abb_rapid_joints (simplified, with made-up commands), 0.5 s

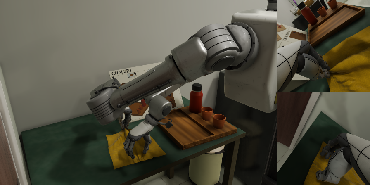R joints 64 -2 -90 69 -129 33 -161, 394 290 39, 1 4 -100, 22 97 4, 43, tips 14 21 134, 25 80 136, 7 80 135, -11 81 131. L joints 39 44 -50 81 95 -64 -69, 605 227 50, 0 -2 -100, 7 100 -2, 0, tips 16 -39 136, 24 -53 135, 6 -52 136, -11 -52 131. Torso joints 827. Base. Camera -333 789 722, 75 -52 -40, -58 -82 -2
T_ROB_R: MoveAbsJ [63.8,-1.8,-90.5,68.8,-128.5,33.1,-160.7], v10, fine, tool0;
T_ROB_R: g_MoveTo 42.8;
T_ROB_R: Set_thumb [13.8,21.1,133.7];
T_ROB_R: Set_index [24.8,80.2,135.6];
T_ROB_R: Set_middle [6.7,80.0,135.2];
T_ROB_R: Set_ring [-11.2,80.8,131.3];
T_ROB_L: MoveAbsJ [39.4,44.4,-50.2,81.3,94.9,-63.6,-69.0], v10, fine, tool0;
T_ROB_L: g_MoveTo 0.0;
T_ROB_L: Set_thumb [16.4,-38.8,136.4];
T_ROB_L: Set_index [24.0,-52.8,135.3];
T_ROB_L: Set_middle [6.1,-52.0,135.9];
T_ROB_L: Set_ring [-10.9,-51.6,131.1];
Set_torso [827.3];
Set_base [0.0,0.0,0.0];

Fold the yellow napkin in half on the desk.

T_ROB_R: MoveAbsJ [64.0,-1.5,-94.2,67.2,-128.8,28.3,-158.7], v50, fine, tool0;
T_ROB_R: g_MoveTo 43.4;
T_ROB_R: Set_thumb [13.2,20.7,133.6];
T_ROB_R: Set_index [25.6,80.2,135.0];
T_ROB_R: Set_middle [6.7,80.6,135.2];
T_ROB_R: Set_ring [-11.1,81.3,131.8];
T_ROB_L: MoveAbsJ [39.4,44.3,-50.2,81.2,94.9,-63.6,-69.1], v10, fine, tool0;
T_ROB_L: Set_thumb [20.1,-68.0,125.7];
T_ROB_L: Set_index [21.4,-40.4,129.8];
T_ROB_L: Set_middle [5.7,-45.0,132.1];
T_ROB_L: Set_ring [-10.9,-52.1,131.1];
Set_torso [828.1];
